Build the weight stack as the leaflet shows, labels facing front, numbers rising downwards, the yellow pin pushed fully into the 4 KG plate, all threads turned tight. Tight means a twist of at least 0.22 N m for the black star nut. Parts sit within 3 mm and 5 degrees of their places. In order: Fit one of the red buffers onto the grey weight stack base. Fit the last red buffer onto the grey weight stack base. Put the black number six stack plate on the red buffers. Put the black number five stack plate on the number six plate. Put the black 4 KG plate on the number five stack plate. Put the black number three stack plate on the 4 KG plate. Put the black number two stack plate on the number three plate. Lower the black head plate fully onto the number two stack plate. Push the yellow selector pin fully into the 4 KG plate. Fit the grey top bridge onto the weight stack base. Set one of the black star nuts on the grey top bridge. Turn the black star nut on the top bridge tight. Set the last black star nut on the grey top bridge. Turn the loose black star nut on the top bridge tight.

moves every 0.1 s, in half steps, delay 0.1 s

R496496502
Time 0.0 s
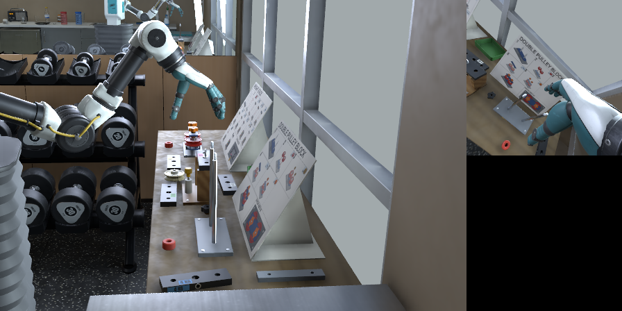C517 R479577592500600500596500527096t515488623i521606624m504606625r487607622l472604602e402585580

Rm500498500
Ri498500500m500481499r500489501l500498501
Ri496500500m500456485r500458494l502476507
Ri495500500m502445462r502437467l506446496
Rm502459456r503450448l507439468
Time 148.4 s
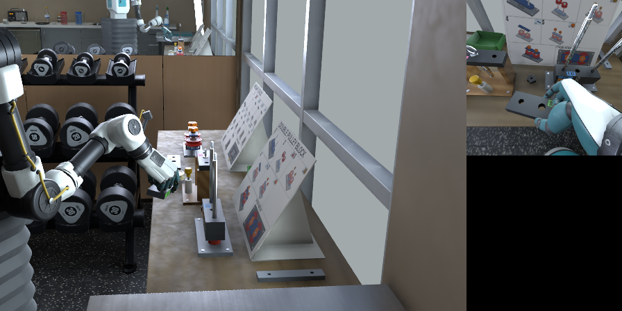C517 R454637616491588547594523476025t514521624i516576625m506545563r490542556l478542551e390615539

R502496372484532508500
R504492374484534506500
R506492372484534504500
R512490374484536500500
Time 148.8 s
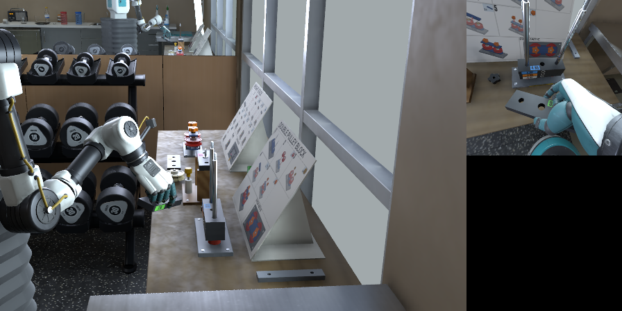C517 R455638592495592540586524455025t516521624i516576625m506545563r490542556l478542551e394615521

R514488374482538496500
R520486382482538492500
R526486390484540488500
R536488403488540484500
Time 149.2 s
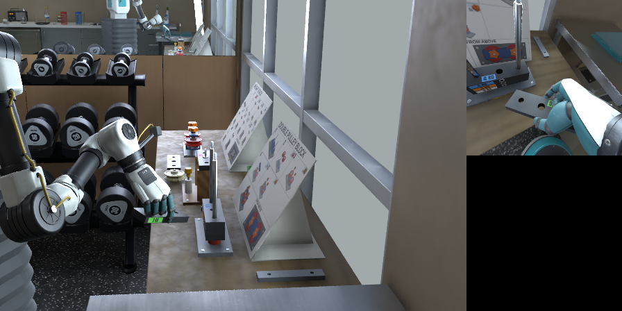C517 R458637568506595530573516433025t517520624i516576625m506545563r490542556l478542551e403609502

R544490413490540480500
R551494427492538478500
R555498437496536476500
R561506447501534474500
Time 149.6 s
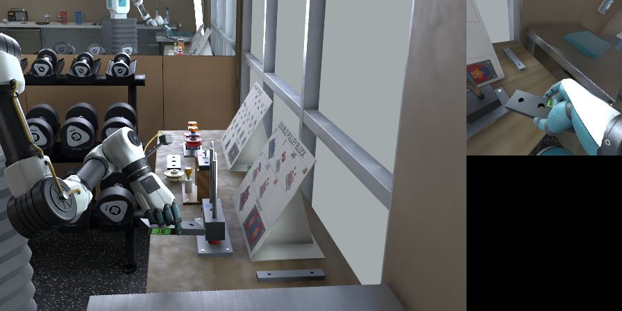C517 R468637552525595521554504416025t517520624i516576625m506545563r490542556l478542551e413599489

R565516453505534472500
R569534459509532472500
R567548465511528472500
R548558477508520480500
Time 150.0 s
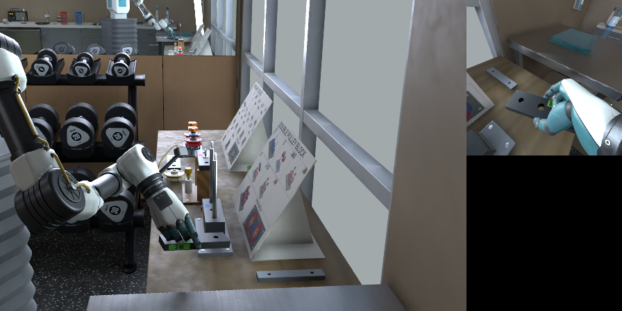C517 R482643543545588517535500406025t517520624i516576625m506545563r490542556l478542551e418594486

R526556487504512488500
R508534496502504494500
hold
hold
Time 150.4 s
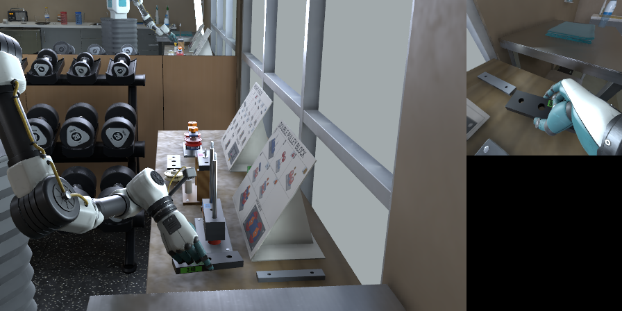C517 R488653540553584516528501404025t516520624i516576625m506545563r490542556l478542551e414599490

hold
R496492502
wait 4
R498492504
hold
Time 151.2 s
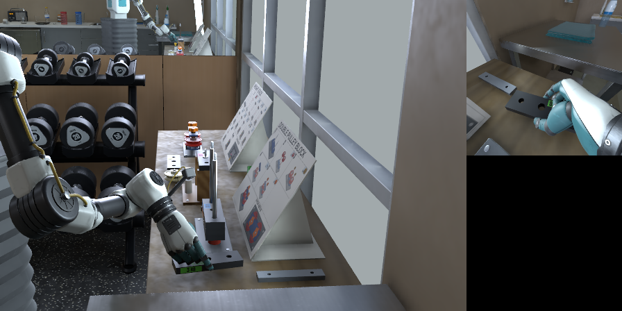C517 R488653540553583516529501404025t516520624i516576625m506545563r490542556l478542551e413599490

hold
hold
R496502504500500498500
R494510506
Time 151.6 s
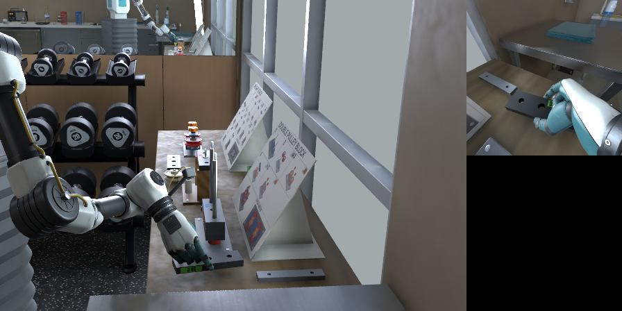C517 R488653540553583516529501404025t516520624i516576625m506545563r490542556l478542551e413600491

R492518506500502498500
R494516504
R494518504500500498500
R496520504t503524494i502477495
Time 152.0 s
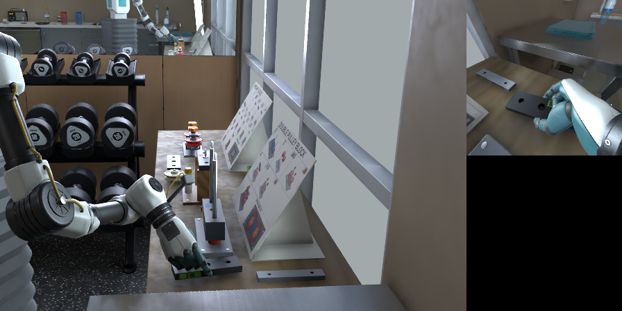C517 R488657541554583516528500404025t516520624i516576625m506545563r490542556l478542551e410603494

R496514502t501508499i500492499
Rt500499500i500501500
Rt501497500i501503500
Rt501496500i501504500
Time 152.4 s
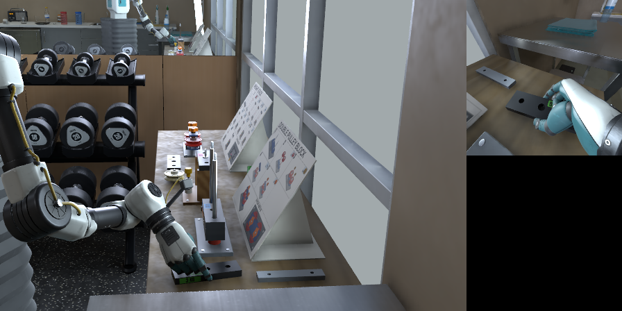C517 R487660541554582516528500404028t515518624i515578625m506545563r490542556l478542551e408604495

Rt500483499i500515500m500499505r500500503l501498502
Rm500498507r500499504l501497503
Rt499490500i499506500m500498508r500500505l500498505
Rt499499500m500500506r500500504
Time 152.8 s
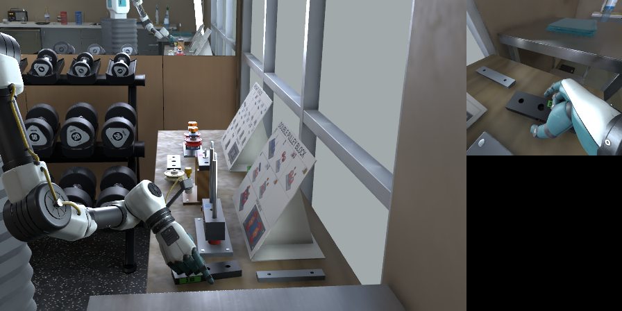C517 R487660541554582516528500404049t516503624i515592625m506543569r490542559l479539554e408604495

Rm500501504r500500504l501500503
Rr500500503l501499503
Rr500500504l501500503
Rm500500501r500499504l500500503
Rr500499504l500501503
